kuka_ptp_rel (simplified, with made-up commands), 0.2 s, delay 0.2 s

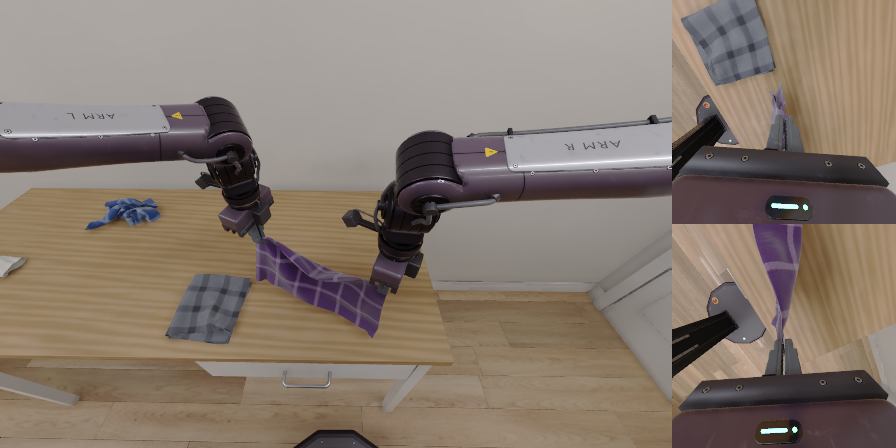R joints 118 33 -111 119 -72 18 -70, 403 -97 1034, 0 4 -100, 91 -42 -2, 3. L joints 121 32 -124 96 -69 20 35, 535 183 1035, 8 1 -100, 90 -42 7, 3. Torso joints 765. Base. Head 0 45. Camera 138 0 1478, 70 0 -71, 0 -100 0

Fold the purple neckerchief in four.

R: PTP_REL {A1 -1.19, A2 -3.59, A3 2.51, A4 0.79, A5 0.53, A6 -0.51, A7 12.61}
R: GRIP(3.8)
L: PTP_REL {A1 -1.00, A2 -0.81, A3 -0.54, A4 -3.92, A5 1.13, A6 -0.19, A7 -9.83}
L: GRIP(4.2)
